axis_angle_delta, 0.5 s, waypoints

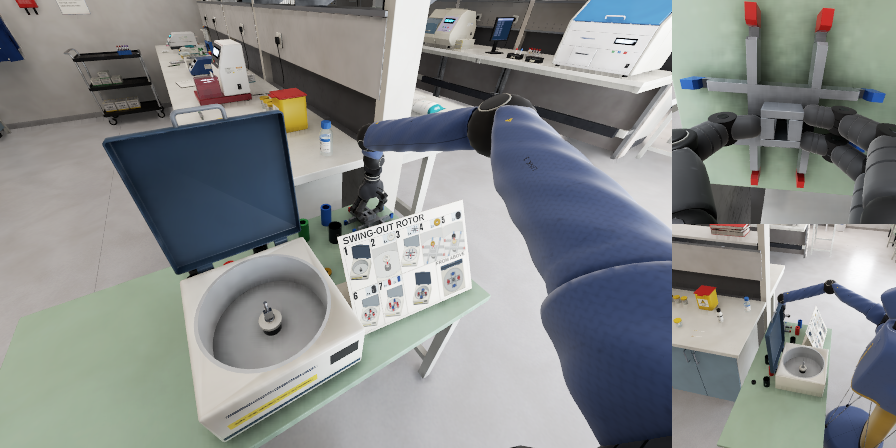R 987 -326 30, 0 -1 -100, -36 93 -1, 37, tips 0 -33 159, 15 27 160, -15 26 160. Base. Head -11 40. Camera 142 -22 738, 75 -14 -65, -19 -98 0

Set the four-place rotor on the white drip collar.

position: 0.1 0.0 0.7; gripper: 1.9; thumb: 0.0 1.7 -0.7; index: 0.0 -1.3 -0.6; middle: 0.0 -1.2 -0.6
base: 0.0 0.0 0.0
head: 0.1 0.0
